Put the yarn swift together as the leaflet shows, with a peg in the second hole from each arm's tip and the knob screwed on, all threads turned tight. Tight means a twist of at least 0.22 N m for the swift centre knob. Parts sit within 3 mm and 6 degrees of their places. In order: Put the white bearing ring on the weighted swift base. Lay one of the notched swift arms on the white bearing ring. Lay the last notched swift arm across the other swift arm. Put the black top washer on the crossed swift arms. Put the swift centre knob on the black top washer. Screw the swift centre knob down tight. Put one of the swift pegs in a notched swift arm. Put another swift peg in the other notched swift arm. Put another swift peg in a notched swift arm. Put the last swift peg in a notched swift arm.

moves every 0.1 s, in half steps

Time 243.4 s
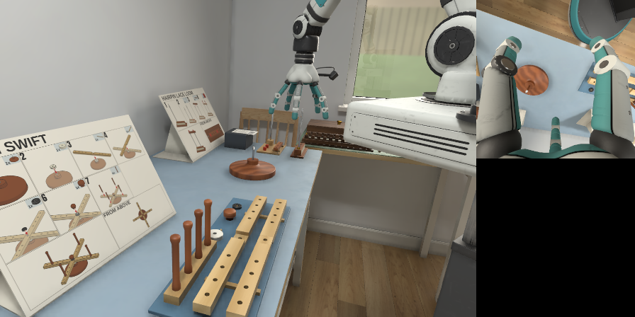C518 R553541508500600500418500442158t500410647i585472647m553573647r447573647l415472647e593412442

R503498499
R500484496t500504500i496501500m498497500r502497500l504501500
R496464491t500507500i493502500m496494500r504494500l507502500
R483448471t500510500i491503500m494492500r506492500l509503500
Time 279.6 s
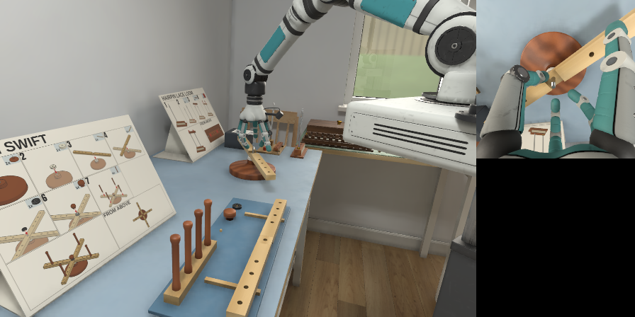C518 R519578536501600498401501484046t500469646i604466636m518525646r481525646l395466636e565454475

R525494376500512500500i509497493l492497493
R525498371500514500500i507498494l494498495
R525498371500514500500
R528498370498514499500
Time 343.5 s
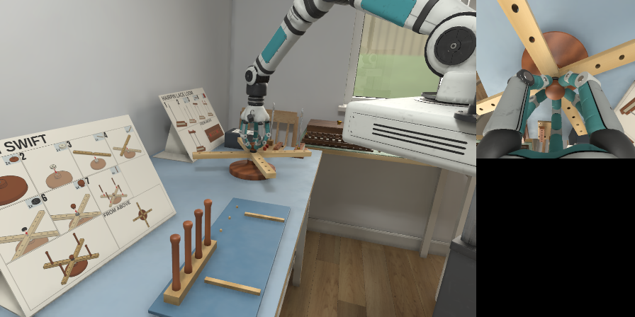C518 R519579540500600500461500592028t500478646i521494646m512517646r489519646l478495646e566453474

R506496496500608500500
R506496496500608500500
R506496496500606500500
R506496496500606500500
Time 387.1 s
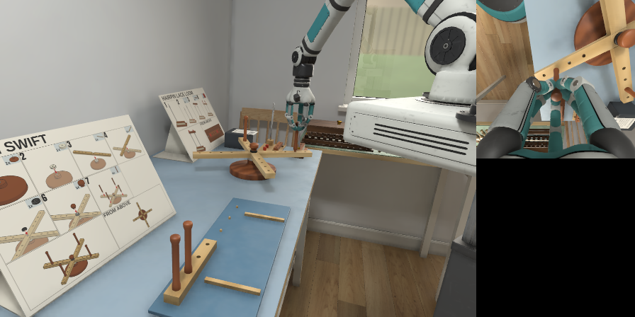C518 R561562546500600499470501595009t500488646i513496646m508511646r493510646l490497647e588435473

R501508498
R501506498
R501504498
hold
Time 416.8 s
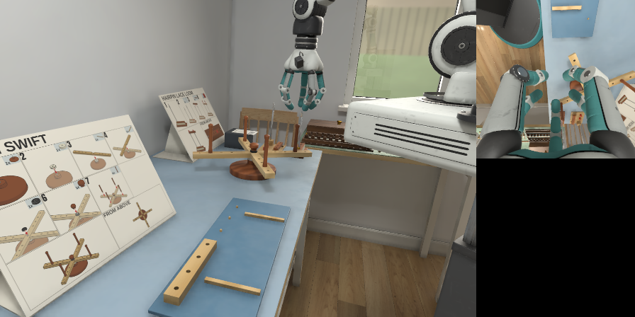C518 R547531479500600502470498595050t500467647i531490647m520526647r481527647l469490647e602404420

R502500501
hold
hold
hold
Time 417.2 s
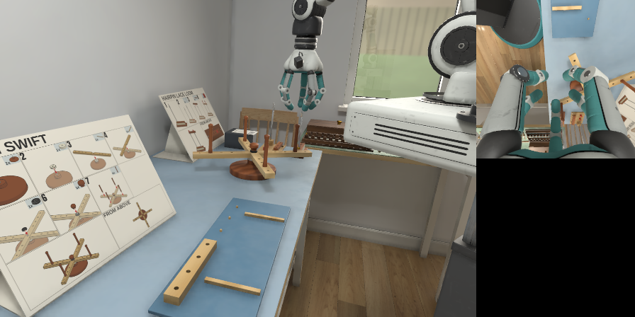C518 R547531479500600502470498595050t500467647i531490647m520526647r481527647l469490647e601405421

hold
hold
hold
hold
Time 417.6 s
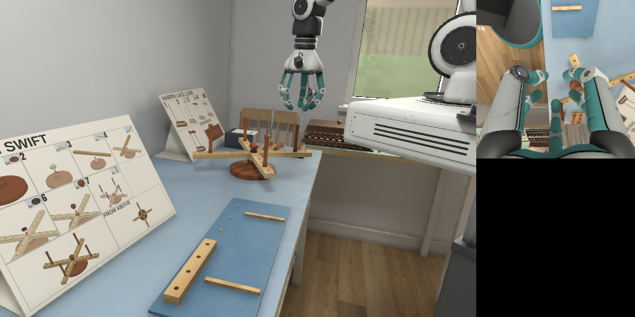C518 R547531479500600502470498595050t500467647i531490647m520526647r481527647l469490647e601405421

done
